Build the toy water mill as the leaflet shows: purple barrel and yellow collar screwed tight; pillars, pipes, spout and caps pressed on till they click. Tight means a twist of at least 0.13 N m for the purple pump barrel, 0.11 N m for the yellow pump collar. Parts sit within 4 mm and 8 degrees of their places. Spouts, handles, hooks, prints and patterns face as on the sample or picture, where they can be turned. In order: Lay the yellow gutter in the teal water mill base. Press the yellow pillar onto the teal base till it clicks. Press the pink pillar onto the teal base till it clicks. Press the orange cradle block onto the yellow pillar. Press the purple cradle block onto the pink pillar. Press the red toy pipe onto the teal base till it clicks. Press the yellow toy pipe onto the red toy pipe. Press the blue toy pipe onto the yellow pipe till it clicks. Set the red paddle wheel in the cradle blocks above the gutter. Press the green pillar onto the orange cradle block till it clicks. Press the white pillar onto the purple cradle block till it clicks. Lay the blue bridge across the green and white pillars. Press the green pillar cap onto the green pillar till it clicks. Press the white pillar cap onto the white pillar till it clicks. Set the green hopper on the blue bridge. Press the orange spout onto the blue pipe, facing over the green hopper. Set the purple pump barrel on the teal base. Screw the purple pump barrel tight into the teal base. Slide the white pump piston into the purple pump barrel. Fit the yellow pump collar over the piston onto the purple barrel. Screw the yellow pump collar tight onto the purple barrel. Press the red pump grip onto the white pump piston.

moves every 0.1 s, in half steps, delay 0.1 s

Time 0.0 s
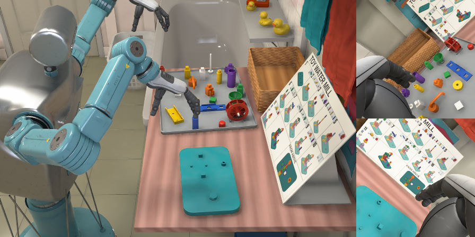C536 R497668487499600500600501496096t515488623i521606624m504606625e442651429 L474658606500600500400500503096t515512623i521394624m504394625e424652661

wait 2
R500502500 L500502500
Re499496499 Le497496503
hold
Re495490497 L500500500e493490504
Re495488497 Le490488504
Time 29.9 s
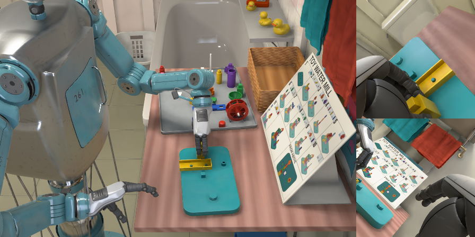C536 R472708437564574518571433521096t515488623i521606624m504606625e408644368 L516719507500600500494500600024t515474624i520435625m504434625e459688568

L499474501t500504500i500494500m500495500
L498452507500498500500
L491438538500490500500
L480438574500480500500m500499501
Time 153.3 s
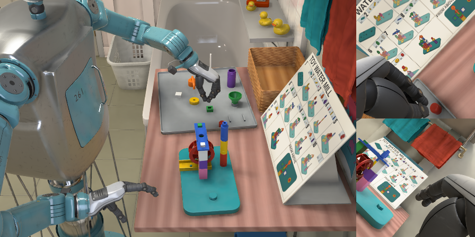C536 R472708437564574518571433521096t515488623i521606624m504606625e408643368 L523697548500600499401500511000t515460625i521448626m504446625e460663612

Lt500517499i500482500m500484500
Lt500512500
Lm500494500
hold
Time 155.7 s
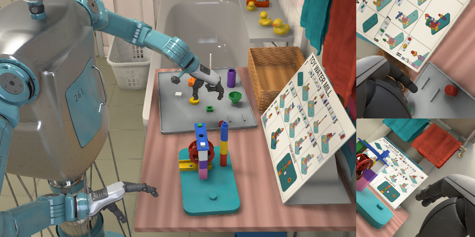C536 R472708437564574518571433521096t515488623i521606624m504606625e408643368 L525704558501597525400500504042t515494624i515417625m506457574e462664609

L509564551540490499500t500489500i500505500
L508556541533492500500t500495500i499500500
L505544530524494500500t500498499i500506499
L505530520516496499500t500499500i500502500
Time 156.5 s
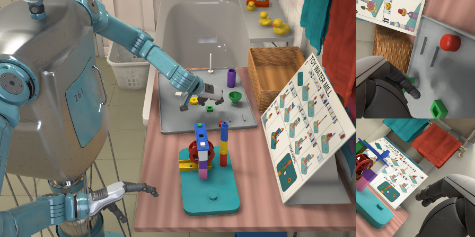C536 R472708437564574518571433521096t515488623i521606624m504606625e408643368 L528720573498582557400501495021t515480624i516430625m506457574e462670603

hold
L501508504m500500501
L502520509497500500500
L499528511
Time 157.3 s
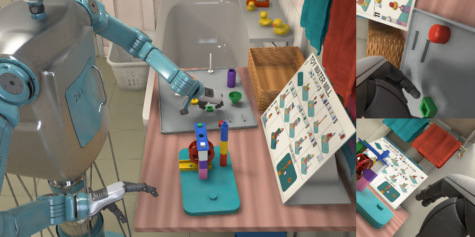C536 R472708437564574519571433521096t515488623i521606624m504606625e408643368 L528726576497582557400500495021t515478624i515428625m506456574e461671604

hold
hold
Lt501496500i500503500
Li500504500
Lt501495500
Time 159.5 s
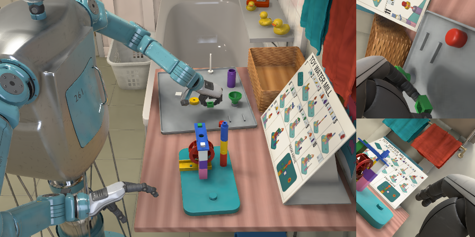C536 R472708437564574519571433521096t515488623i521606624m504606625e408644368 L528722576497591542400500491011t515472624i515436625m507456566e459667609

L500492508445484493500
L500494508447484491500
L500496506448486490500
L498498507447486489500
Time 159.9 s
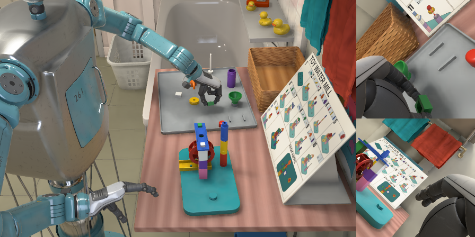C536 R472708437564574519571433521096t515488623i521606624m504606625e408643368 L528721576501600499402500479011t515471624i516436625m507456564e450659620

L498500507448486487500
L498502507448486484500
L497504505448486484500
L497506505447486483500
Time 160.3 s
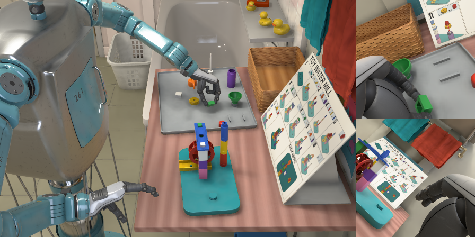C536 R472708437564574519571433521096t515488623i521606624m504606625e408643368 L528721576511594467405500470011t515471624i516436625m507456564e444654625

L498508504449486482500
L496510504450486480500
L496514504452486479500
L496520504457486479500m500499500
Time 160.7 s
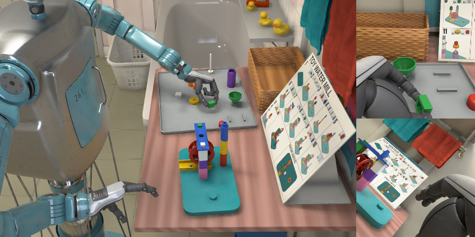C536 R472708437564574519571433521096t515488623i521606624m504606625e408643368 L528722576527573437408499460011t515471624i516436625m507456564e434657625

L497520503466490483500
L497512500481494490500
L501504499
hold
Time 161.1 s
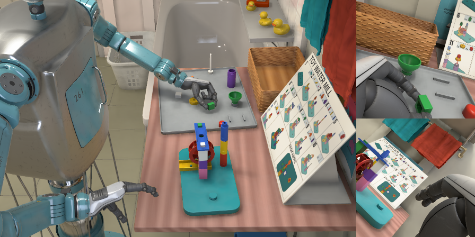C536 R472708437564574519571433521096t515488623i521606624m504606625e408643368 L528724576538556426411500454011t515471624i516436625m507455564e427666620

hold
L500506500501500501500
L500512500501500504500
L500516500
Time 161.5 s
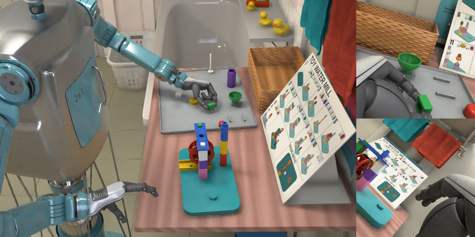C536 R472708437564574518571433521096t515488623i521606624m504606625e408643368 L528725576537556426411499454011t515471624i516436625m507455564e427667620

L500516500
L500510500
hold
hold
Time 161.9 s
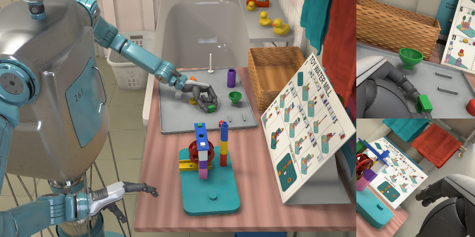C536 R472708437564574519571433521096t515488623i521606624m504606625e408644368 L528727576537557426411498454011t515471624i516436625m507455564e428667619

Lt500495499i500505499
Lt500498500i500502500
Lt500501500i500499500
L499496501t500502500
L497484508t500502500i500498500
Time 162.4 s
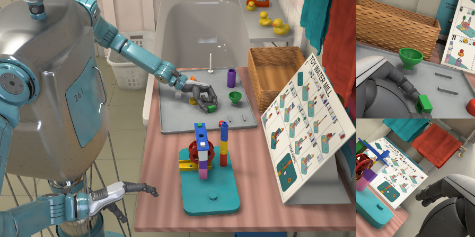C536 R472708437564574519571433521096t515488623i521606624m504606625e408644368 L528727576537557426411498454013t515472624i515434625m507455564e428667619

L493472517t500502500i500497500
L490468519t500505500i500494500m500500502
L489470518t500506500i500494500m500501505
L494482511m500500506
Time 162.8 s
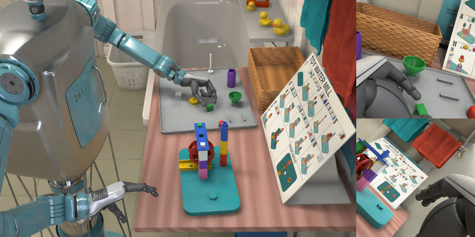C536 R472708437564574519571433521096t515488623i521606624m504606625e408643368 L526722579537557426411498454019t515476624i515430625m507455565e426663622

L498492504m500500506
Lm500501505
hold
Lm500501502
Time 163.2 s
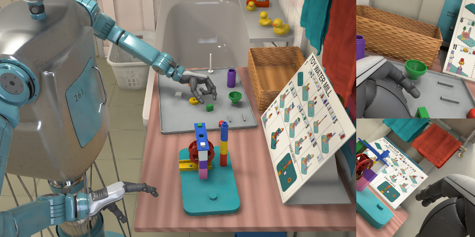C536 R472708437564574519571433521096t515488623i521606624m504606625e408644368 L526720580537557426411498454023t515479624i515427625m507456573e425661624

L503496497510500505500t501499500i500501500
L505488493527502516500e520474514
L508482488543502521500t500499500e537460520
L508484485548502524500e549464515
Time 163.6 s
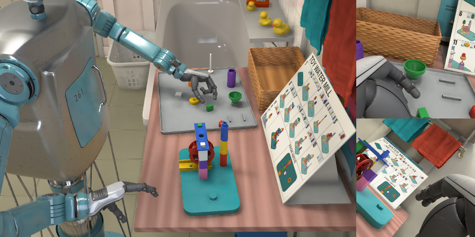C536 R472708437564574518571433521096t515488623i521606624m504606625e408643368 L526719580532568434411498455022t515479624i515428625m507457574e427659625

L508488488548502524500e556476506
L508492488550502525500
L508496488551502524500
L506496486551502524500
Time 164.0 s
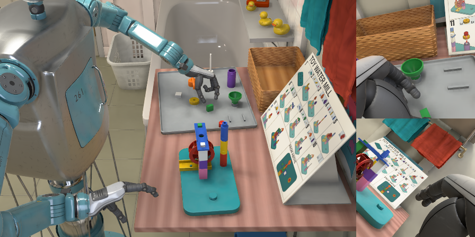C536 R472708437564574518571433521096t515488623i521606624m504606625e408644368 L528718578517591463411499455021t515478624i515428625m507457574e438654626

L505498485550502525500
L508500485550500525500
L509502486550500525500
L508504485550502525500
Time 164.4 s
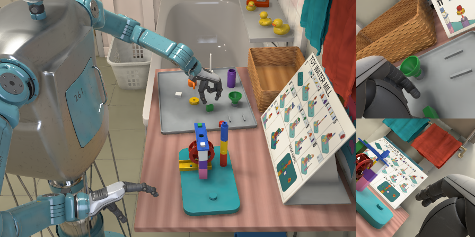C536 R472708437564574518571433521096t515488623i521606624m504606625e408643368 L528718576500600498410499455021t515478624i515428625m507457574e450663617

L508506485551502524500
L508508485551502524500
L506506486539500519500
L502502493519500510500
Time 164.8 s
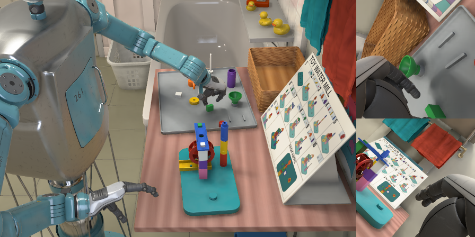C536 R472708437564574518571433521096t515488623i521606624m504606625e408643368 L530719574483593533410499456021t515478624i515428625m507457574e464670603

hold
hold
L500500500500500500500
L500504500
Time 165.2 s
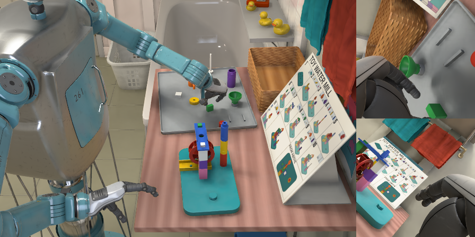C536 R472708437564574518571433521096t515488623i521606624m504606625e408643368 L529719574481591537410499456021t515478624i515428625m507457574e467671599

L497520505500500497500
L492536509
L494540511500500497500
L497534508
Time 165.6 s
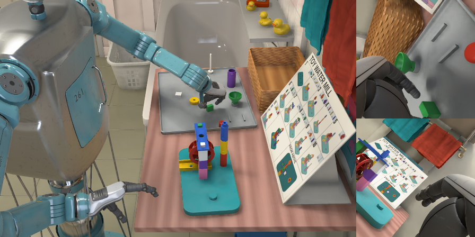C536 R472708437564574519571433521096t515488623i521606624m504606625e408643368 L529724575482591538410500456021t515478624i515428625m507457574e465672599

L498520504
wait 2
Lt500498500i500503500
Lt500495500i500505500
Li500505500
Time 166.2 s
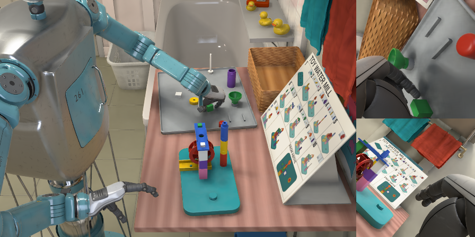C536 R472708437564574518571433521096t515488623i521606624m504606625e408643368 L528727576482591538410501456021t515478624i515428625m507457574e464673599

Lt500496500i500505500
Lt500496500i500505500
Lt500496500i500505500
Lt500496500i500506500
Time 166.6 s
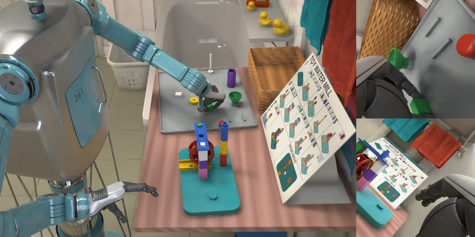C536 R472708437564574518571433521096t515488623i521606624m504606625e408643368 L528727576482591538410501456012t515473624i515434626m507457574e464673599

Lt500496499i500506498
Lt501490497i502511496m500500497
Lt502484495i503515494
Lm500500497
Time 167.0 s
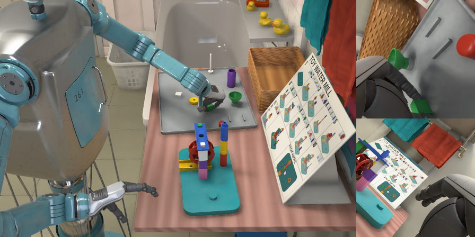C536 R472708437564574519571433521096t515488623i521606624m504606625e408643368 L528727576482591538410501456010t515472625i515437625m507457573e464673599

Lt502484495m500500497
L500496500m500500497
L499478499496502498500m500500497e501486516
L496460498489504494500
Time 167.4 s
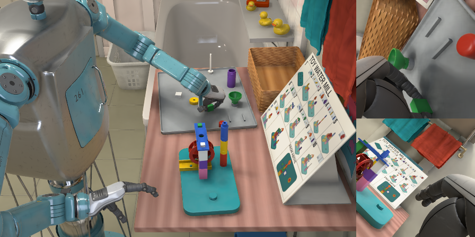C536 R472708437564574519571433521096t515488623i521606624m504606625e408643368 L528727576482591538410501456009t515471624i516437625m507457569e464673599

L492464500472508487500t501485496i501515496m500500497
L487480501458512484500
L486490499451514482500
L486494496449514482500m500499498
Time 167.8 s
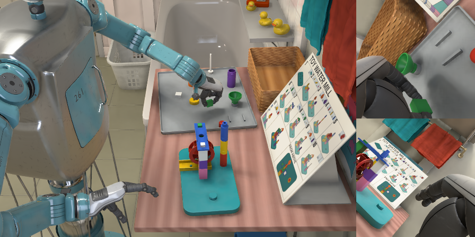C536 R472708437564574519571433521096t515488623i521606624m504606625e408643368 L527721575492597521408501461009t515471624i515437625m507457566e458667609

L486498496449514482500
L486500496447514483500
L486502496447514486500m500499499
L489504497447516486500
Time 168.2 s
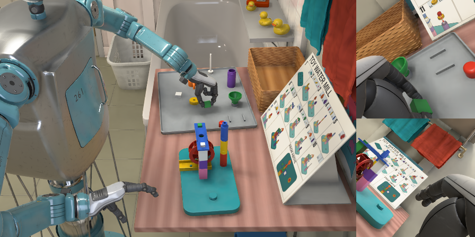C536 R472708437564574519571433521096t515488623i521606624m504606625e408643368 L525720573505599485404500471010t515471624i515437626m507456564e446657622

L489506497445516487500
L488508495445516490500
L489508494445514490500
L493510495445514490500
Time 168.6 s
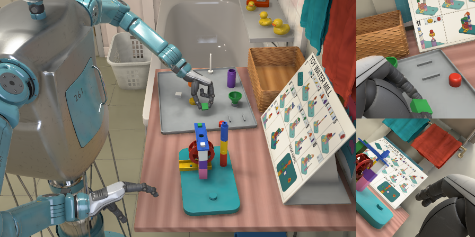C536 R472708437564574519571433521096t515488623i521606624m504606625e408643368 L522721571509585448402499482010t515471624i515437626m507455563e440648628

L495512497447514491500e537494494
L494514500446514494500
L486522491450514499500
L489524491458512498500
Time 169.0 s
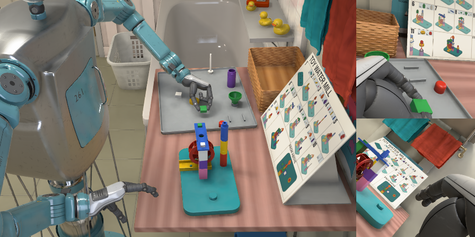C536 R472708437564574519571433521096t515488623i521606624m504606625e408644368 L521723569507558419400500492010t515471624i515437626m507455563e446648627

L493518493475508499500
L497506497
hold
hold
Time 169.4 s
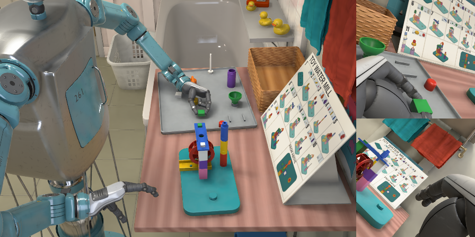C536 R472708437564574519571433521096t515488623i521606624m504606625e408643368 L519725568502541409400500498010t515471624i515437626m507455563e448655623

hold
L500506500501500499500
L500512500500500497500
L500516500
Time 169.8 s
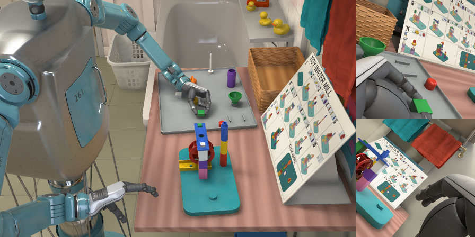C536 R472708437564574518571433521096t515488623i521606624m504606625e408643368 L519726568502541409400501498010t515471624i515437626m507455563e448655623

L500516500
hold
hold
L500500500
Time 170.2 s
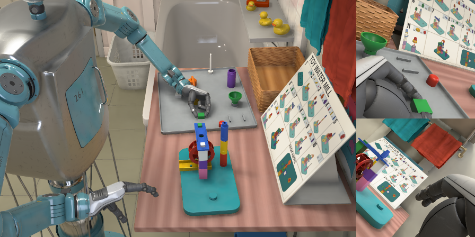C536 R472708437564574519571433521096t515488623i521606624m504606625e408644368 L519729568502541409400501498010t515471624i515437626m507455563e449658621

hold
Lt501485496i503516495
Lt500492498i501508498
Lt500499500i500499500
Lt500501500
Lt500502500i500499500
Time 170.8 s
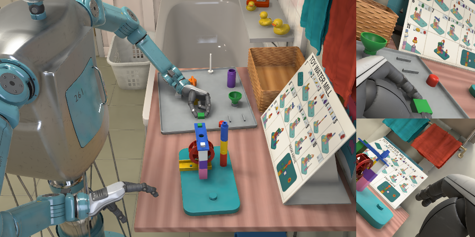C536 R472708437564574519571433521096t515488623i521606624m504606625e408644368 L519729568502541409400501498012t515472624i515435626m507455563e449658621

Lt500502500i500499500
Lt500503500i500498500
Lt500507500i500493500m500502503
Lt500506500m500501504
Lt500504500i500496500m499500506
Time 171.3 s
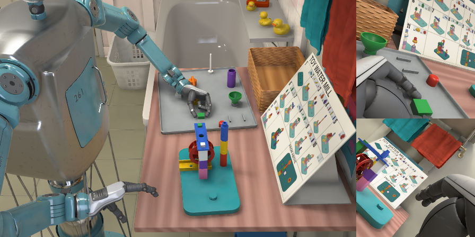C536 R472708437564574519571433521096t515488623i521606624m504606625e408644368 L519729568502541409400501498019t515477624i515430626m507456565e449658621

Lt500501500m499500506
L500492506m500500506
L499480517m500500502
L500470524t500499500m500500502
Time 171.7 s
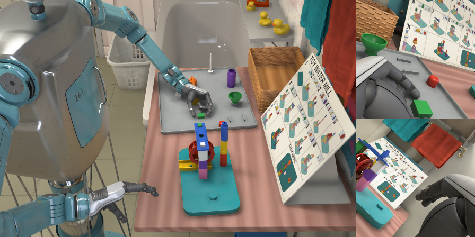C536 R472708437564574519571433521096t515488623i521606624m504606625e408644368 L519727569503541409400501498022t515479624i515428626m506456572e448656622

L499468525m500500502
L499476520
hold
hold
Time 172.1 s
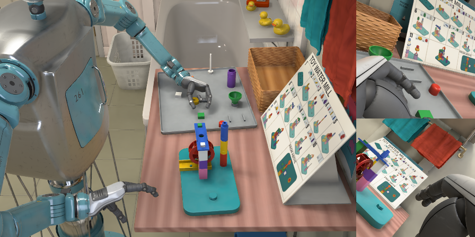C536 R472708437564574518571433521096t515488623i521606624m504606625e408643368 L519722573503541409400501498021t515479624i515428626m506456574e447652625

L500500500
hold
Lt500499500i500501499
hold
Li500501500
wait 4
Lt500503501i500495501m500500504
Lt500514502i500486502m499497520
Lt500524501i501473500m497477542
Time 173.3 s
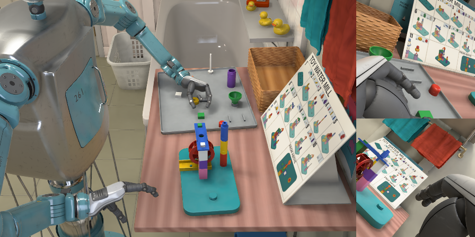C536 R472708437564574519571433521096t515488623i521606624m504606625e408644368 L519722573502541409400501498027t515482625i515423627m506457581e447652625

Lt501526499i505473498m496445545
Lt501520497i506481496m499448529
Lt500513497m501464509
Lm501483500
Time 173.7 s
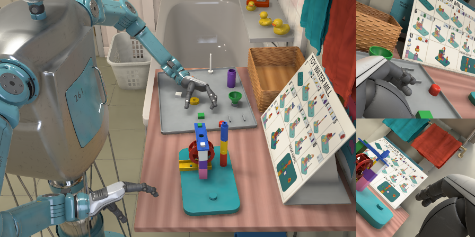C536 R472708437564574519571433521096t515488623i521606624m504606625e408644368 L519722573502541409400501498090t516507624i520398625m503406626e447652625

Lm500490500
L501498499503500500500t500493501i501500500m500503500
L502494496521500500500t500487502i500505500m500511500
L502488490541500501500t500486501i500509500
